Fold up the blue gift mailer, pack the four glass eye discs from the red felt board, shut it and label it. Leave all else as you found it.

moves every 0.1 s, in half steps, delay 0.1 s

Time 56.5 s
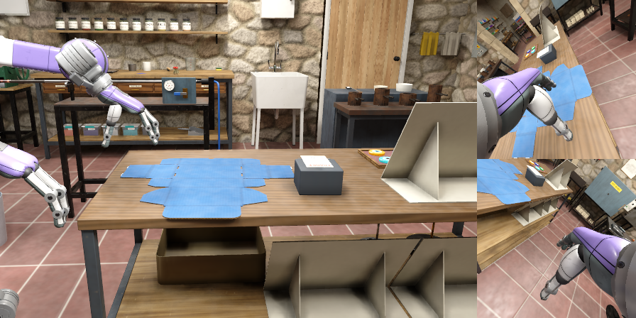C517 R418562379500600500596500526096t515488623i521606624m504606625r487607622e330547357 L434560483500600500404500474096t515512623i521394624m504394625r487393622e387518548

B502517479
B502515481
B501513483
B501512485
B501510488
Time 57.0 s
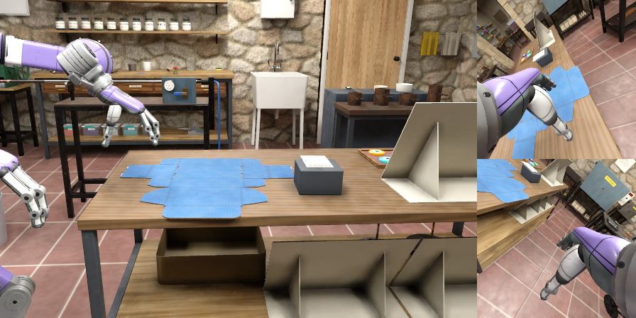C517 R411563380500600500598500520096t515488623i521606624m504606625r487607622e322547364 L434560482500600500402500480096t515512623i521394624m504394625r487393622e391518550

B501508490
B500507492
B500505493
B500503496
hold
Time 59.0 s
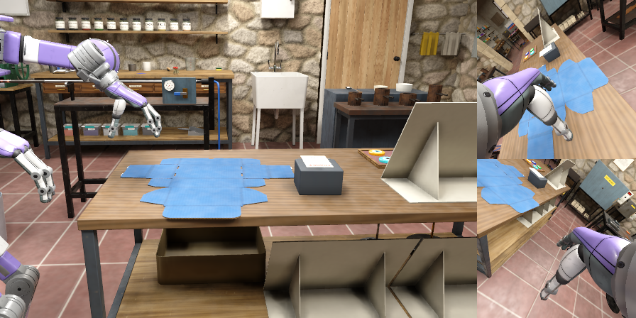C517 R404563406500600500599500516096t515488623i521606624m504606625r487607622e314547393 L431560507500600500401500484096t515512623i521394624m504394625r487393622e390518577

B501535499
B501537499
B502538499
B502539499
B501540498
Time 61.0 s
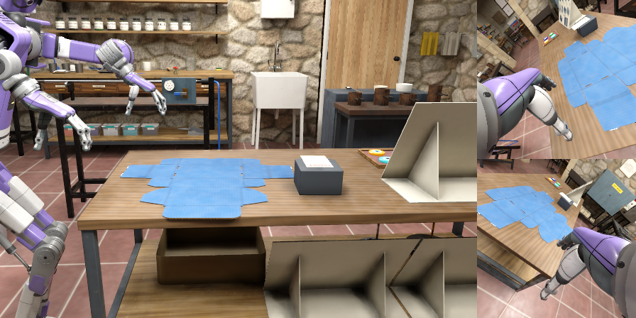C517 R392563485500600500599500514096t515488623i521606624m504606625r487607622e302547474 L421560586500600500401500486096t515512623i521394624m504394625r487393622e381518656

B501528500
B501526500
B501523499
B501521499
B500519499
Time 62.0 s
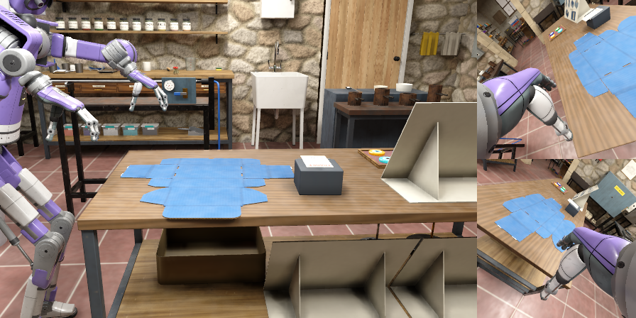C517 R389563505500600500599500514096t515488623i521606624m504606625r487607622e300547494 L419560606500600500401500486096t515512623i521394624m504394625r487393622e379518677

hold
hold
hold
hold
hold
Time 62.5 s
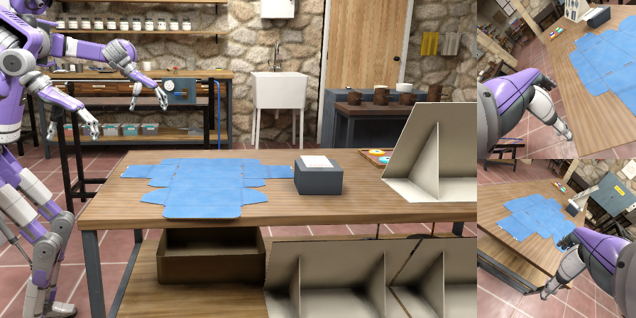C517 R389563506500600500599500514096t515488623i521606624m504606625r487607622e299547495 L419560606500600500401500486096t515512623i521394624m504394625r487393622e379518677

hold
hold
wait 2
B500502497
B501504494
B501507490
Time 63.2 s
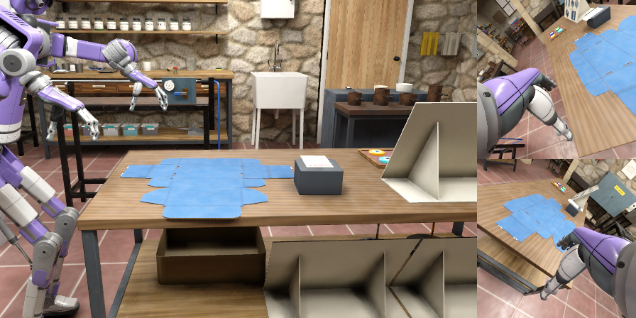C517 R389563506500600500599500514096t515488623i521606624m504606625r487607622e299547495 L419560606500600500401500486096t515512623i521394624m504394625r487393622e379518677

B502509487
B502512484
B502514482
B502516478
B503518475
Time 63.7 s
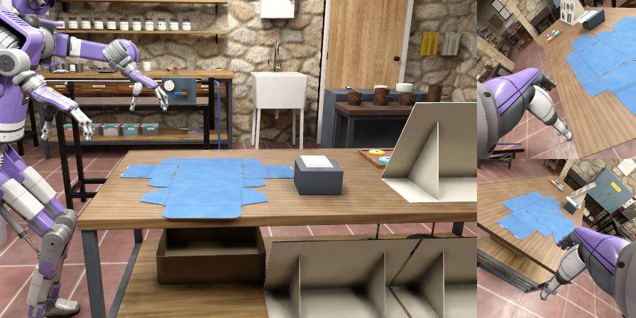C517 R384563507500600500600500509096t515488623i521606624m504606625r487607622e294547500 L419560605500600500400500491096t515512623i521394624m504394625r487393622e383518678

B504520472
B504522469
B504524467
B505526464
B506528461
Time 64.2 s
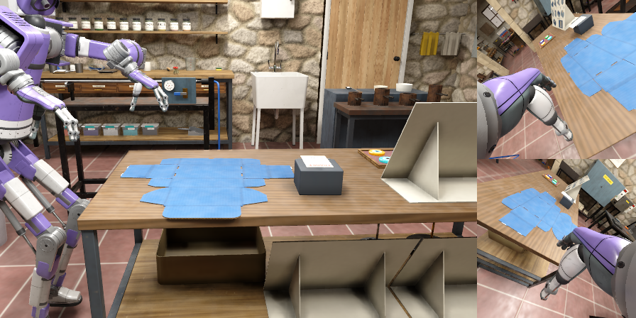C517 R373563510500600500600500497096t515488623i521606624m504606625r487607622e281547516 L419560603500600500400500503096t515512623i521394624m504394625r487393622e394518680

B506529459
B506530457
B506532455
B506533454
B506535451
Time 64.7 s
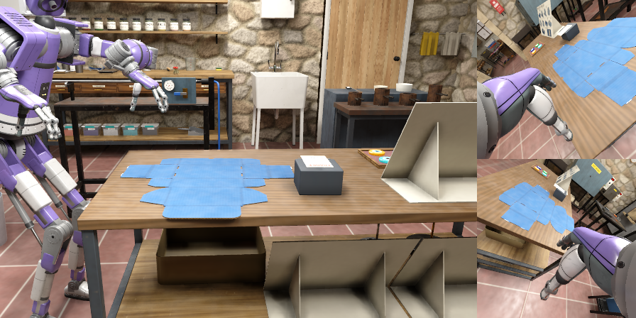C517 R359563515500600500598500481096t515488623i521606624m504606625r487607622e269547536 L419560600500600500402500519096t515512623i521394624m504394625r487393622e407518680

B507537449
B508537448
B508537447
B508538446
B508540444
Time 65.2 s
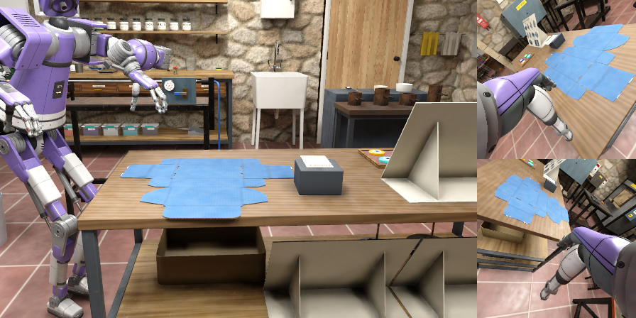C517 R343563525500600500593500462096t515488623i521606624m504606625r487607622e259547563 L419560597500600500407500537096t515512623i521394624m504394625r487393622e422518678

B508541443
B508541443
B508541443
B509541442
B509541442
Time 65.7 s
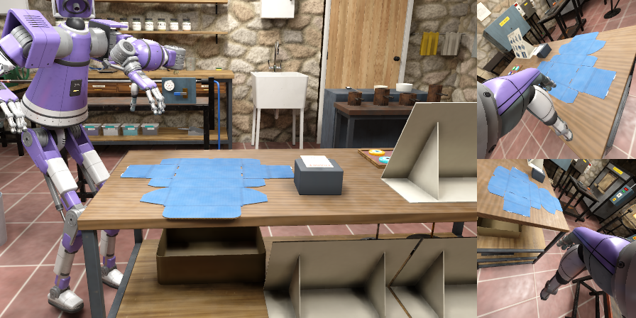C517 R328563539500600500583500444096t515488623i521606624m504606625r487607622e254547595 L417560594500600500417500556096t515512623i521394624m504394625r487393622e438518672

B508540443
B508541443
B508540445
B508540444
B508539445
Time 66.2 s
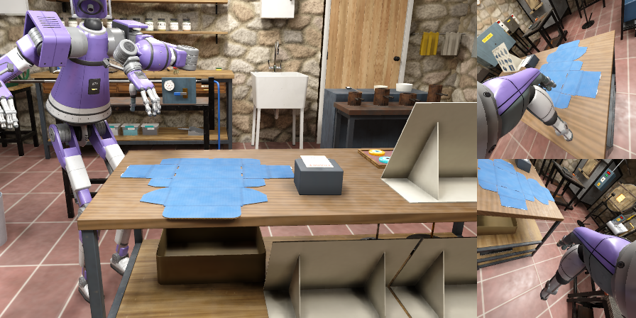C517 R317563556500600500569500428096t515488623i521606624m504606625r487607622e256547626 L416560591500600500431500572096t515512623i521394624m504394625r487393622e452518663

B508538446
B507537448
B507536449
B507536450
B507535452
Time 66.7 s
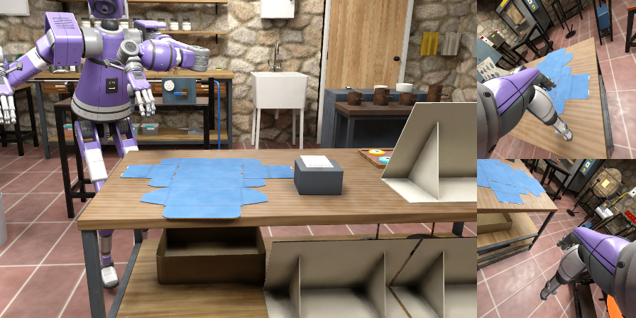C517 R310563573500600500554500416096t515488623i521606624m504606625r487607622e263547653 L413560588500600500446500584096t515512623i521394624m504394625r487393622e462518652

B506533454
B506530457
B506529459
B505528462
B505526464
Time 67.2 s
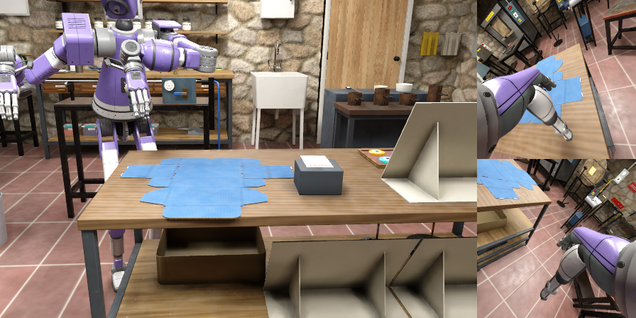C517 R307563589500600500539500408096t515488623i521606624m504606625r487607622e274547675 L411560586500600500461500592096t515512623i521394624m504394625r487393622e470518642

B504524466
B504522469
B503520471
B503518475
B503516478
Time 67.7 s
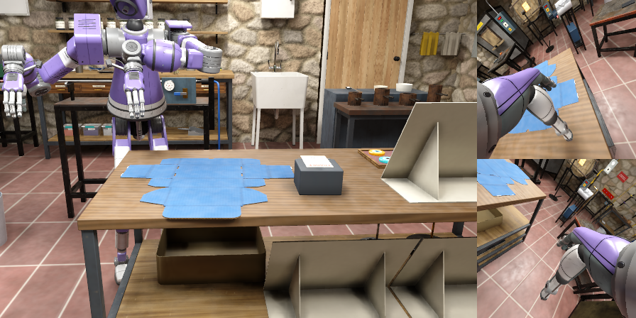C517 R306563600500600500528500404096t515488623i521606624m504606625r487607622e282547689 L409560586500600500472500596096t515512623i521394624m504394625r487393622e474518634

B503514481
B502512484
B501510487
B501507490
B501504493
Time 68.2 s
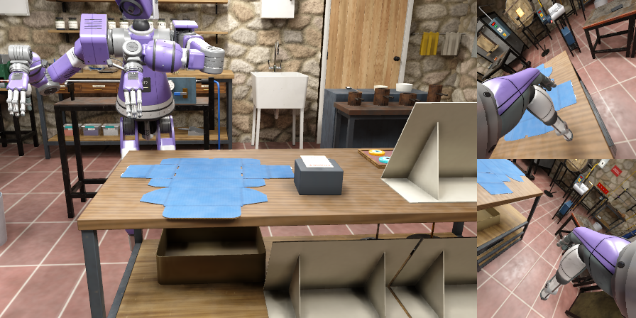C517 R306563606500600500522500402096t515488623i521606624m504606625r487607622e288547695 L409560585500600500478500598096t515512623i521394624m504394625r487393622e476518630

hold
B500502499
B500505499
B501509499
B502513498
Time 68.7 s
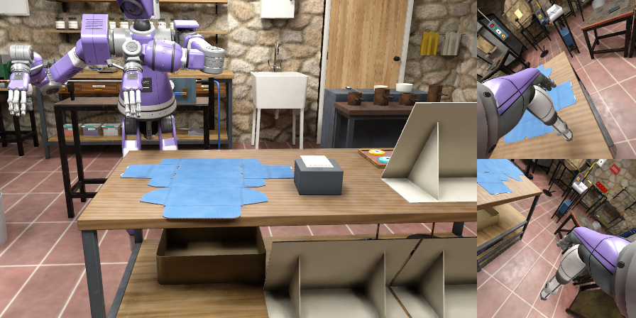C517 R307563607500600500521500402096t515488623i521606624m504606625r487607622e290547696 L409560585500600500479500598096t515512623i521394624m504394625r487393622e478518629

B503517497
B504521497
B504525497
B504528496
B505531495
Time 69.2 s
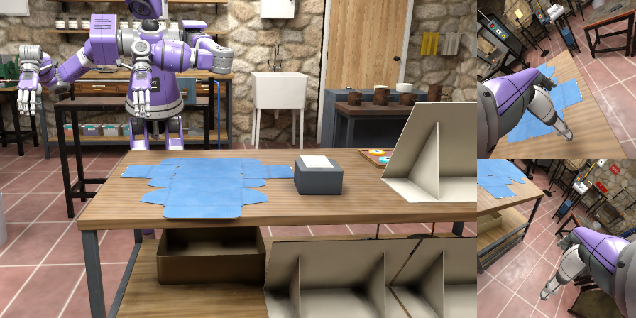C517 R317563609500600500520500402096t515488623i521606624m504606625r487607622e302547698 L419560585500600500480500598096t515512623i521394624m504394625r487393622e489518629

B506533495
B506535495
B506537494
B506538494
B506540494
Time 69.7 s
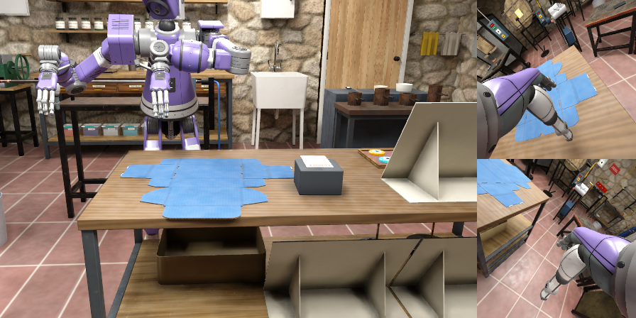C517 R333563611500600500518500402096t515488623i521606624m504606625r487607622e321547701 L435560586500600500482500598096t515512623i521394624m504394625r487393622e506518628

B506539494
B506538494
B506538495
B506536495
B505533495
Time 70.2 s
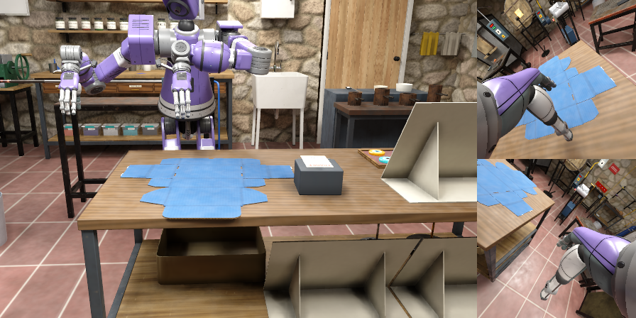C517 R353563613500600500516500401096t515488623i521606624m504606625r487607622e341547703 L453560586500600500484500599096t515512623i521394624m504394625r487393622e525518627

B505531495
B505529496
B504527496
B503523497
B503519497
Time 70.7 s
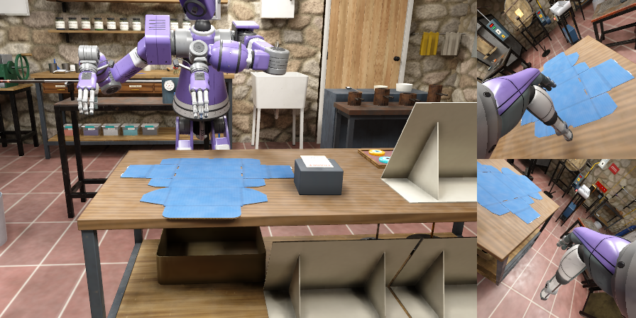C517 R367563615500600500514500401096t515488623i521606624m504606625r487607622e356547705 L468560586500600500486500599096t515512623i521394624m504394625r487393622e539518626

B503515498
B502510498
B501506499
hold
hold
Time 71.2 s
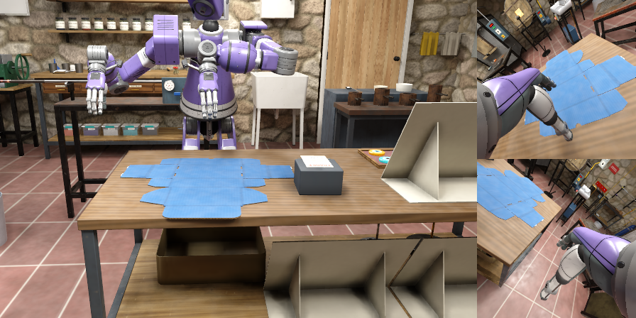C517 R373563615500600500514500401096t515488623i521606624m504606625r487607622e361547705 L473560586500600500486500599096t515512623i521394624m504394625r487393622e544518625

hold
hold
hold
R500504500 L500504500e499518501
R500516500e500512500 L499518501e489576508
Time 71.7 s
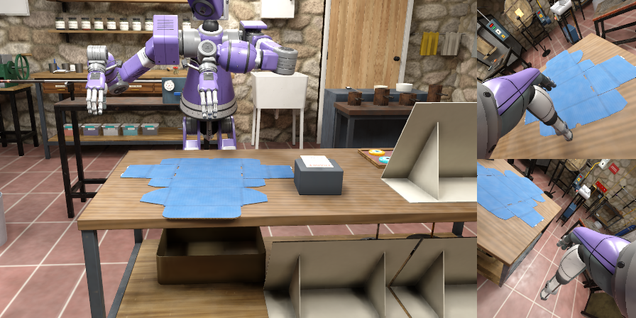C517 R372563615500600500514500401096t515488623i521606624m504606625r487607622e361547705 L473560586500600500486500599096t515512623i521394624m504394625r487393622e543519625

R500532500503500500500e500526500 L499536501e477630514
R500542500e501536501 L500546500e467650521
R500538500e501538501 L501538499500500500500e459638524
R500526500497500500500e501530501 L501524499e455614525
Le455582525
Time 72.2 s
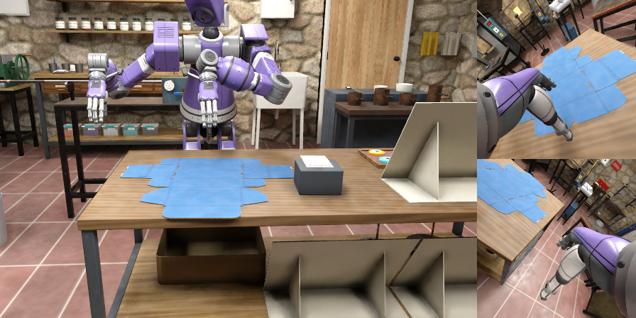C517 R372572616500600501514501401096t515488623i521606624m504606625r487607622e362555706 L472569586499600501487499599096t515512623i521394624m504394625r487393622e535553630

L501500501
hold
Le496504504
hold
R504502496 L504504496t500498501i500502501m500503500r500503500
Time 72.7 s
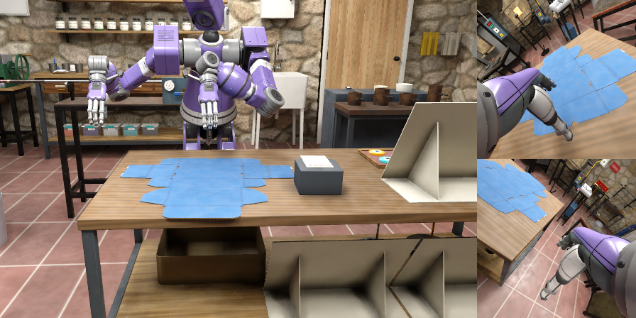C517 R372572615500600500514500401096t515488623i521606624m504606625r487607622e362555706 L473569586500600500487500599096t515512623i521394624m504394625r487393622e531559633

R528506466501502499500 L530512473501502499500t500492501i500508501m500508500r500508500e541478493
R554512432503504500500 L558520448506504500500t500489501i500511501m500512500r500512500e572458491
R567514417504504501500 L573522434507504501500t500488500i500513500m500512500r500512500e571462498
R570514414503504500500 L575522434507504501500t500488500i500511500m500512500r500512500e554478506
R567514417503504500500 L574522435507504501500t500487500i500512500m500512500r500512500e541488507
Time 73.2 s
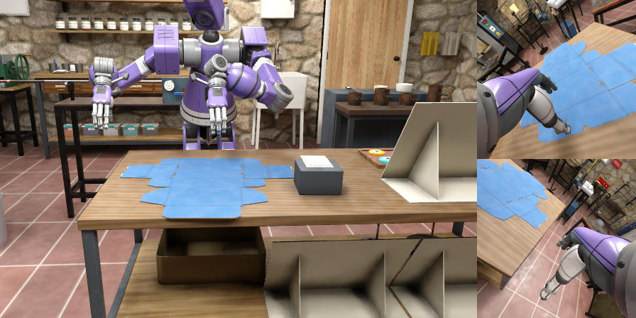C517 R384575602500600503511503401096t515488623i521606624m504606625r487607622e354548688 L484573575500600504489496599076t515499624i521408625m504407625r488407622e544552632

R566514421503502500500 L571522438507504501500t500486500i500512500m500512500r500512500e532488507
R553512437501502499500e476408411 L555518451504504501500t500487500i500511500m500512500r500512500
R537510452500504500500e491428428 L544512462503502500500t500496500i500502500m500501500r500505500
R527508462500504500500e507496451 L534510472503502500500t501483497i500509499m500505499r500505500
R527506462e526552455 L531508472t500499500i500503500m500503500e501502501
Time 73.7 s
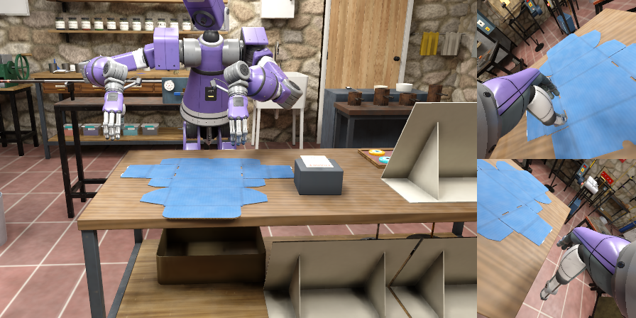C517 R397578585499600506508506401096t515488623i521606624m504606625r487607622e350532665 L500578562500599510492490599047t515483624i521422626m504421625r488423622e550549633

R540510449501502499500e546584441 L541514462503502500500t500493499i500507499m500505499
R556516431504504499500 L558522448506504500500t501482496i500512498m500508499
R567516420503504500500 L570522437506504500500t500503500i500498500m500501500
R568516418503504500500 L572524437506504500500t499509502
R570514417 L572522437506504500500i500492501
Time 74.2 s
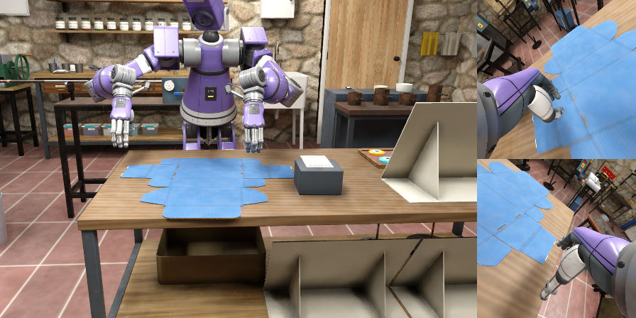C517 R410582569500600509505509401096t515488623i521606624m504606625r487607622e367552644 L514583550500599515495485599027t516471623i521431625m504428625r488425622e549546631

R568516416501504501500 L573522434506504500500
R566518418504504501500 L551518452504504501500
R566520418503504500500 L524508479
R548514441500504500500
R521506473 L500498500
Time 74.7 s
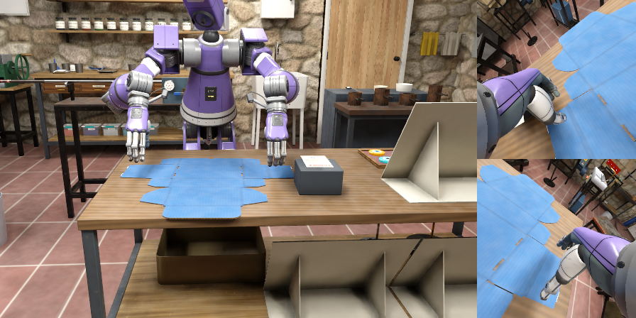C517 R429586547500599513502513401096t515488623i521606624m504606625r487607622e389555625 L527587539499598519498481598040t515481625i521426625m504426625r488425622e544540626

hold
hold
hold
hold
hold
R497502500
